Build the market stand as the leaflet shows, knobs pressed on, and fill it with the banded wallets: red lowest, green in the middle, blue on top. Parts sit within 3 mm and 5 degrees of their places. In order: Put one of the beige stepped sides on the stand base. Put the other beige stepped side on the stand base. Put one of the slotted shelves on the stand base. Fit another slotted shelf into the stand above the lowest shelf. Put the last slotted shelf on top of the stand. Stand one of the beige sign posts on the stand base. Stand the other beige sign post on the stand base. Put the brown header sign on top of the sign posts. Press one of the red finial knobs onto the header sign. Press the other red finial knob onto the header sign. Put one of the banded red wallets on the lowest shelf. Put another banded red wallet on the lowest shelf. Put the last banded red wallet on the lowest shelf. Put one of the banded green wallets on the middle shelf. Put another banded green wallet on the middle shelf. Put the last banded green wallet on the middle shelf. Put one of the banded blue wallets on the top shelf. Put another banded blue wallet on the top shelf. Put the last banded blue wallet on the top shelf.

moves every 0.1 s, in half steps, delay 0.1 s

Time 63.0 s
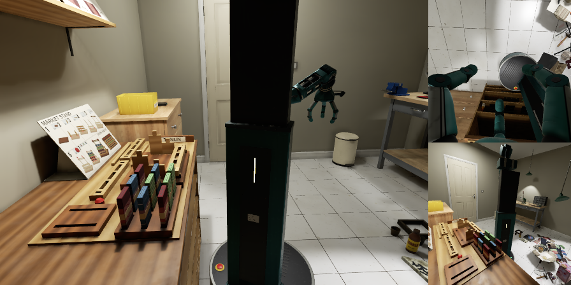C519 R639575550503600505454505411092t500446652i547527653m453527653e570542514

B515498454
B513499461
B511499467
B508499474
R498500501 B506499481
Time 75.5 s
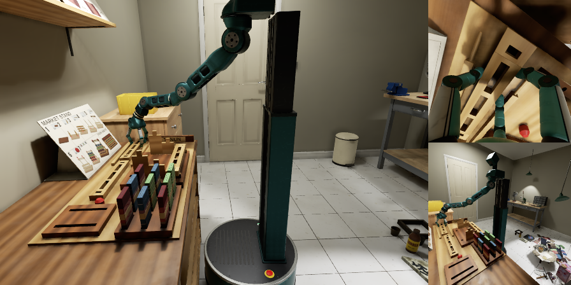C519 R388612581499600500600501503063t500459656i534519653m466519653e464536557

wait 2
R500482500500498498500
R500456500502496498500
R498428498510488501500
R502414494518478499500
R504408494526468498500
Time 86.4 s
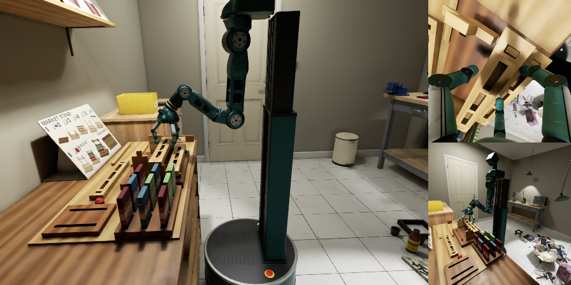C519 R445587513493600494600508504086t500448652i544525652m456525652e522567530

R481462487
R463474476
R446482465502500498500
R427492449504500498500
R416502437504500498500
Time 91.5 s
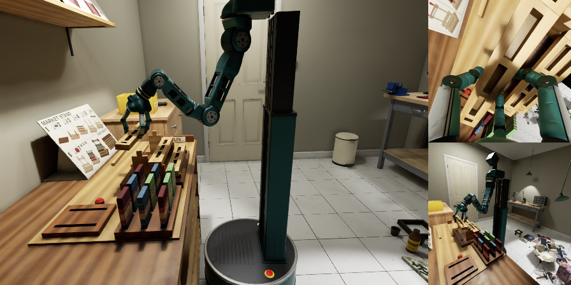C519 R421569490482598500598518503060t500457657i531518653m469518653e491558514

R549486517500500496500
R535504512500500496500
R522516507500500496500
R510524503
R502526500
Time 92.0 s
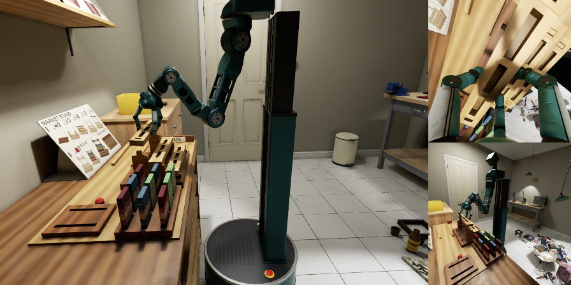C519 R431568494484599500599516503060t500457657i531518653m469518653e497561516

R500518500
hold
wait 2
R500500500
R500506500
R502510500500500502500
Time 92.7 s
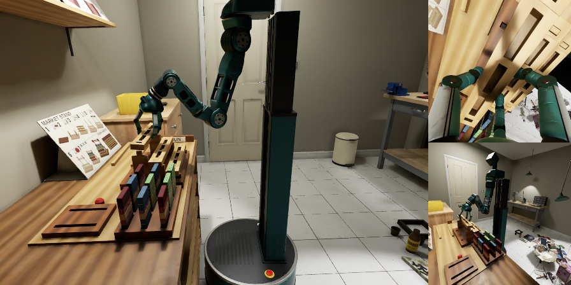C519 R431572494485599500599515503060t500457657i531518653m469518653e500562517

R502510500
R502510498
R502510500
R498504500
R494500500
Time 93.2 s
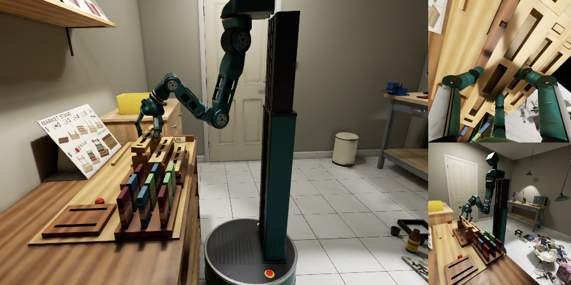C519 R431575494484599500599516503060t500457657i531518653m469518653e502563519

R494502500498500498500
R496504500498500494500
R498504500500500492500
R498502500500500492500
R498502500500500492500
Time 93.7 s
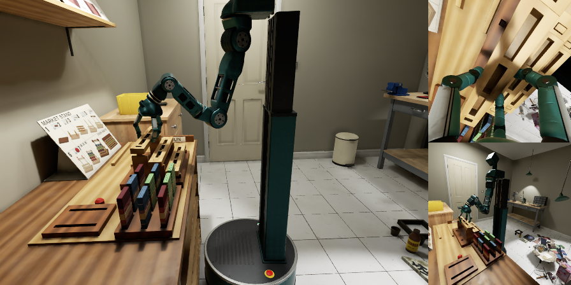C519 R430576494488599499599512503060t500457657i531518653m469518653e500562518

R498504502500500492500
R498506502500500492500
R500506500500500492500
R500508500
R500508500
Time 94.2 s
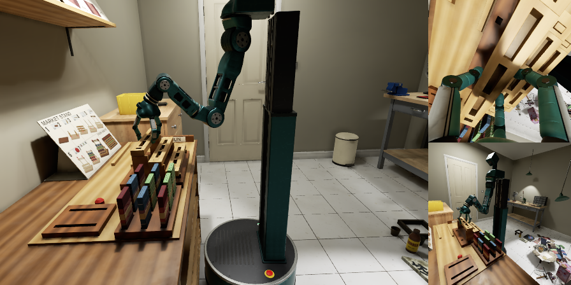C519 R430577494496600500600504503060t500457657i531518653m469518653e497561517

R502510500
R502510500
R500510500
hold
R500504500
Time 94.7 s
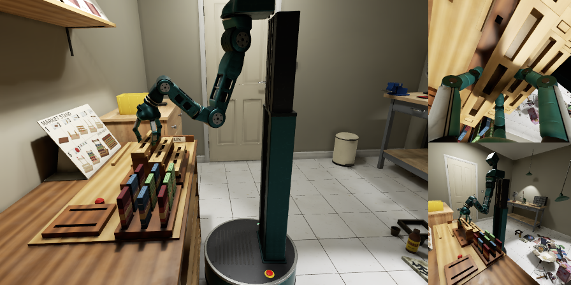C519 R430579494495600500600505503060t500457657i531518653m469518653e498562518

hold
hold
Rt500483499i512507501m488507501
Rt500479498i514508501m486508501
Rt500477498i515509501m485509501
R500502500t500489497i512507499m488507499
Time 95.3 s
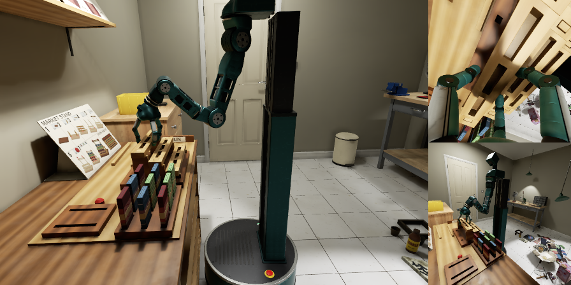C519 R430580494495600500600505503080t500445656i539522654m461522654e498562518

Rt500503498i505503499m495503499
Rt500509499i501500499m499500499
Rt500509499i498499499
Rt500506499
Rm501499500
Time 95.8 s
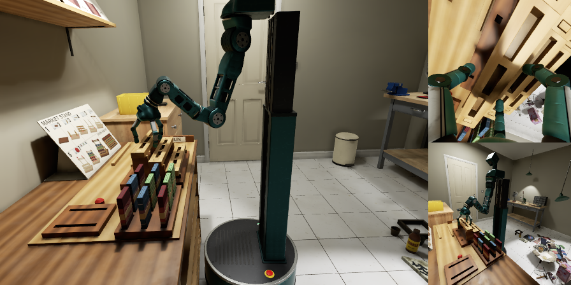C519 R430580494496600500600504503095t500443653i547527653m452528653e498562518

hold
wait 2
R500476500
R500454500498502500500
R498448502496506500500
R496454506492512500500
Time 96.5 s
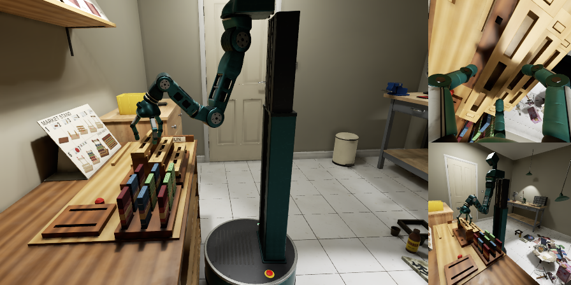C519 R430575494496600499600504502092t500446652i547527652m453527653e496561517

R493464510486520501500
R493476514480528501500
R491484515474534502500
R487490517470540502500
R483492519466544504500
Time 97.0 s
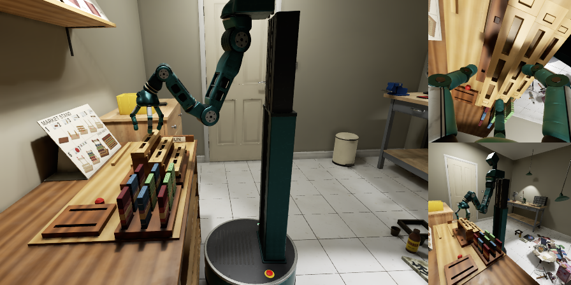C519 R428567496493599485598504481092t500446652i547527652m453527653e491559518

R481494519464546504500
R481496519464546504500
R481494519464546506500
R479494519464548506500
R479492519462546506500
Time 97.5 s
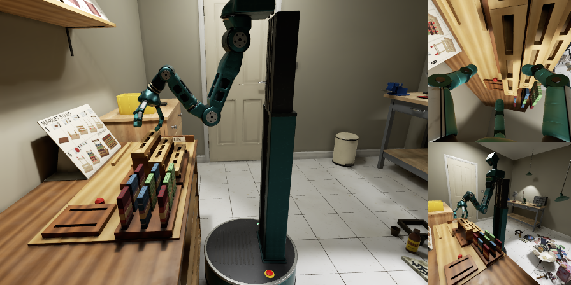C519 R423565500477588459581495442092t500446652i547527652m453527653e494561524

R479492521462546506500
R481492523462544506500
R480490525462544506500
R481490523460544506500
R483488523460544506500
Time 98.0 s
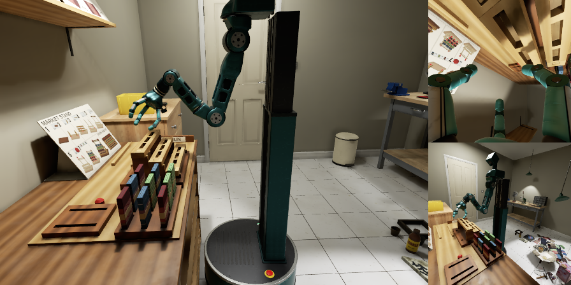C519 R417562506452569446552472419092t500446652i547527652m453527653e500563528

R484488525460544506500
R487490523458544503500
R486490525458542503500
R486490525458542503500
R488490527458542503500
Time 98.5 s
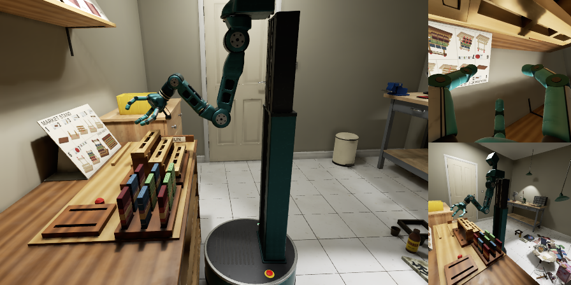C519 R412558512427545448520442421092t500446652i547527652m453527653e507565530

R490492527458542503500
R490492527458542503500
R492494530458542503500
R492496530456542503500
R490498531456542501500
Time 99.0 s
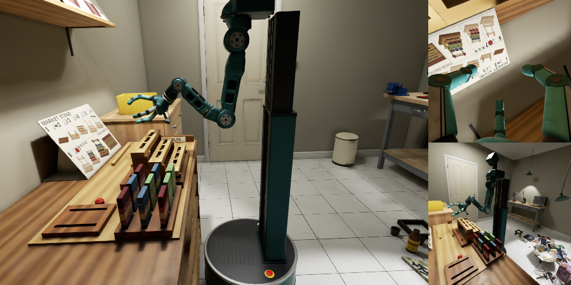C519 R408555520409525467496415447092t500446652i547527652m453527653e513566531

R490498531456540501500
R490500533456540501500
R492502534456542501500
R490502533458542501500
R488502531458540501500
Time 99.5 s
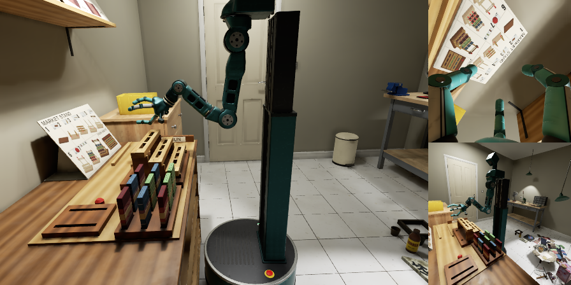C519 R406555530401516496485402490092t500446652i547527652m453527653e514566531

R488504531456540501500
R488506531456542501500
R486508531456542501500
R486508529456540501500
R488510527456540501500
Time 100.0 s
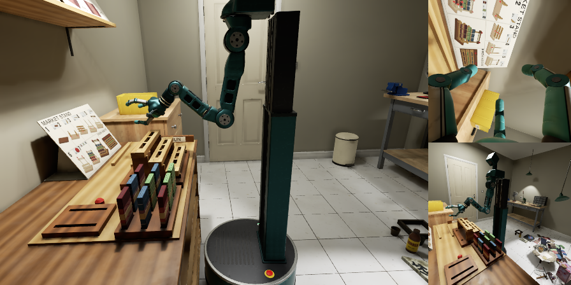C519 R403556539406519527491407535092t500446652i547527652m453527653e510566531

R486512527456542499500
R486516525456542499500
R489516523458540499500
R491518523458540499500
R491518523456542497500
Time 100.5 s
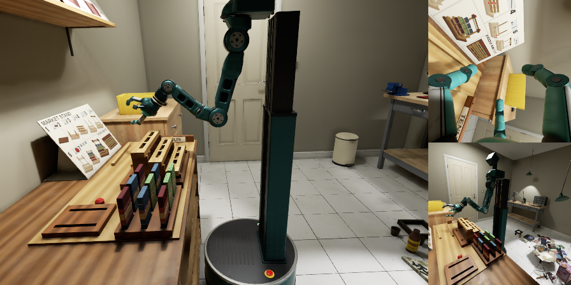C519 R399560547421535550512428569092t500446652i547527652m453527653e502564531

R491520521456542497500
R493522520458542497500
R495524520458542495500
R495524520458542495500
R497524518458542495500
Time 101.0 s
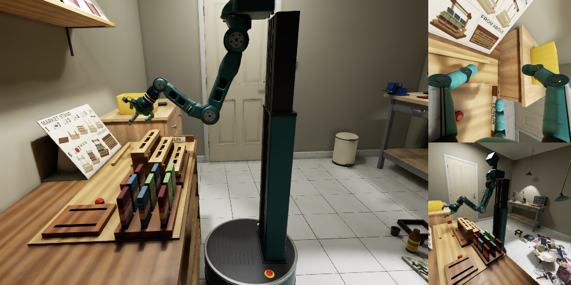C519 R398567553445559559541458581092t500446652i547527652m453527653e493561532

R499524518458544495500
R501524520460544494500
R501524518460544494500
R501522518460544494500
R503520516460546494500
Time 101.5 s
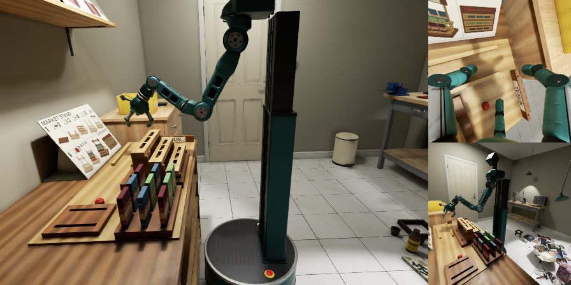C519 R398574558471582549571485569092t500446652i547527652m453527653e485557535

R503518516462546494500
R501518516462546494500
R501516516462546494500
R501512516464544496500
R501510516468540496500
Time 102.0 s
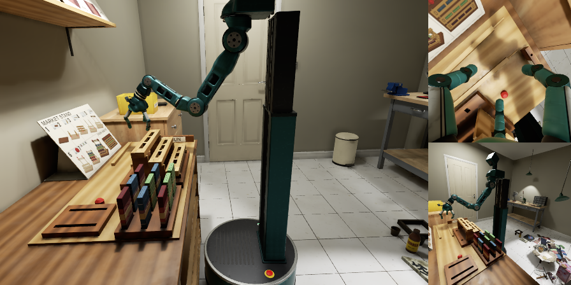C519 R400580561493597524594499535092t500446652i547527652m453527653e478553541

R499508514472536496500
R499504512478530497500
R499502510484522497500
R500502504492512500500
R500500500498504500500
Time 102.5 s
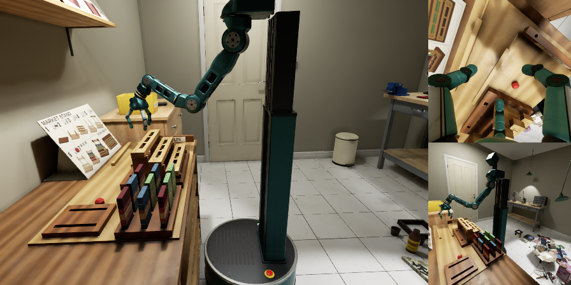C519 R400582564500600501600500505092t500446652i547527652m453527653e475550546

hold
R500500500
hold
R500510500e500510500
R500524500e500524500
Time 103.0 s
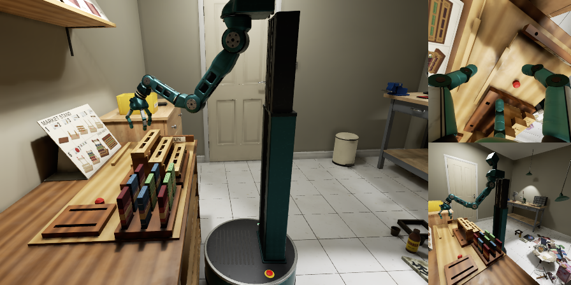C519 R400582564500600500600500503092t500446652i547527652m453527653e475550546

R500540500e500538500
R500550500e502544500
R500552500e504546500
R500546500e502544500
R500542500e500542500
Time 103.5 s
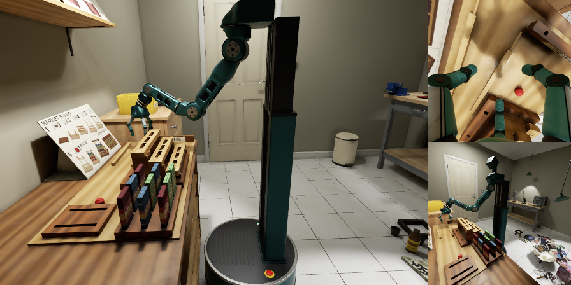C519 R400594564500600500600500503092t500446652i547527652m453527653e476559546

R500538500e500540500
R500538500e500540500
R500534500e498540502
R500524500e496534502
hold
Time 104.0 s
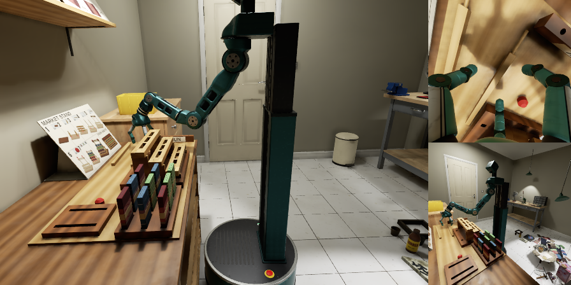C519 R400604564500600500600500503092t500446652i547527652m453527653e476570546

hold
hold
hold
hold
Rt500517500i488493500m512493500
Rt500515502
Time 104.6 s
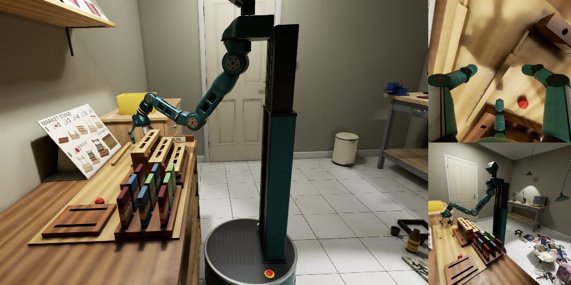C519 R400604564500600500600500503092t500446652i547527652m453527653e475572546

Rt500514501i491495500
Rt500514500
Rt500516499
Rt500513499
hold
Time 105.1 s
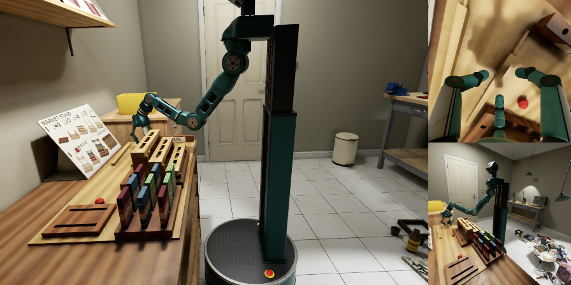C519 R400604564500600500600500503057t500471653i536521652m465520653e475572546

hold
hold
R500520500
R502540500
R502542498
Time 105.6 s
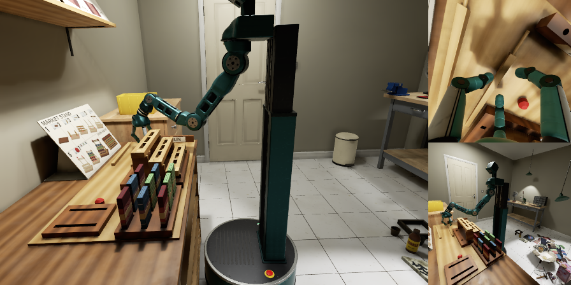C519 R400606564500600500600500503052t500478653i536521652m465520653e476573546

R500532500
R500518500
R500506500498500500500
hold
hold
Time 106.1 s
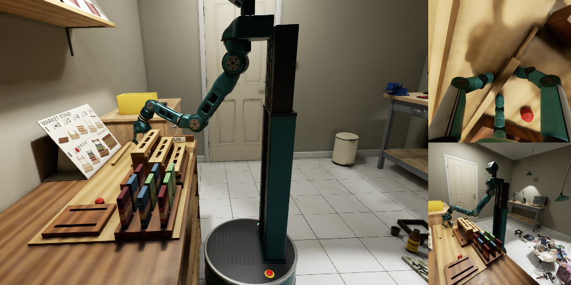C519 R400613564500600500600500503052t500478653i536521652m465520653e478574546

Rt500510500i491495500m509495500
Rt500516496i490494500m510494500
Rt500517494
Rt500519491i495497500m505497499
Rt500518491i492495499m507496498
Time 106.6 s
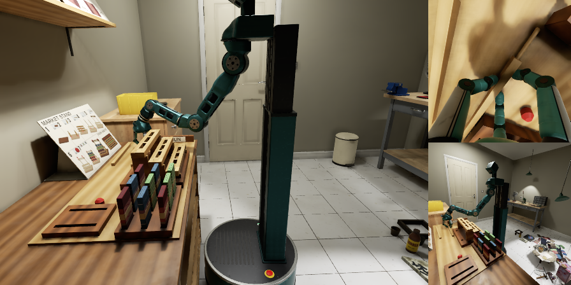C519 R400613564500600499600500503036t500488652i529517653m471517653e478574546

Ri488493498m511494497
Ri487493496m514492495
Ri486492495m514492495
Ri486492495m514492495
Ri486492495m514492495
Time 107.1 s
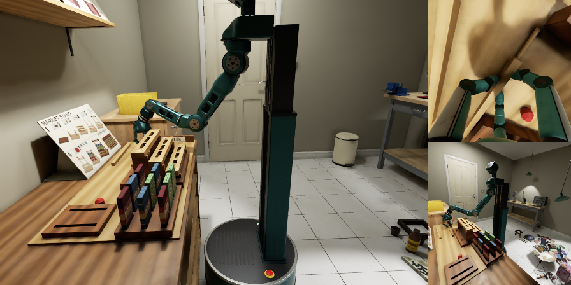C519 R400613564500600499600500503034t500489652i528516654m472516653e478574546

hold
hold
R498478498502500500500
R496454492508498500500
R485436475520496499500
R478426459532494496500
